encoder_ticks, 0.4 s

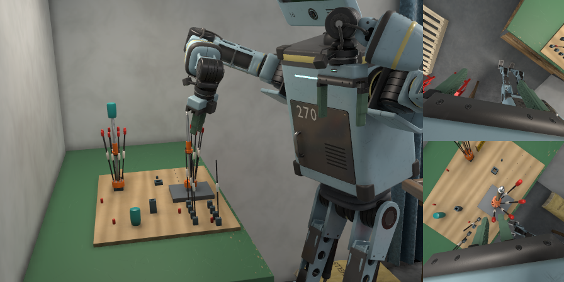R joints 130 42 -114 120 -84 93 -45, 391 -244 252, 9 -33 -94, -88 -46 7, 21. L joints 129 69 -86 120 116 -111 56, 322 333 378, 0 0 -100, 0 -100 0, 110. Torso joints 507. Base. Camera 1141 1167 625, -48 -84 -25, -86 50 -4
3523,2522,753,3418,1097,3111,1534,21,3521,2833,1068,3409,3365,785,2684,110,507,0,0,2048

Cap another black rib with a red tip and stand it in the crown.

3569,2519,797,3391,1159,3166,1505,21,3521,2833,1068,3410,3366,785,2685,110,507,0,0,2048
